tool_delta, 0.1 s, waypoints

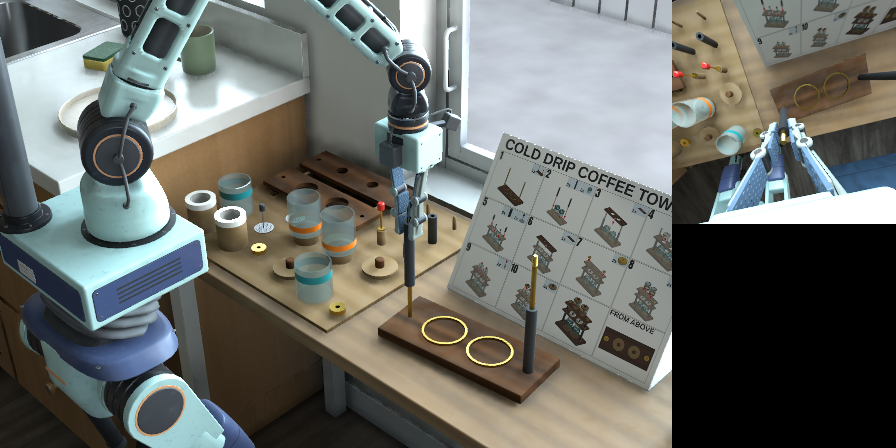R 79 930 1497, 0 100 0, 69 0 -72, 17. Base. Camera 1881, -2 53 85, 100 4 0

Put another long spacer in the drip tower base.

R499500556500500501491 B500500500
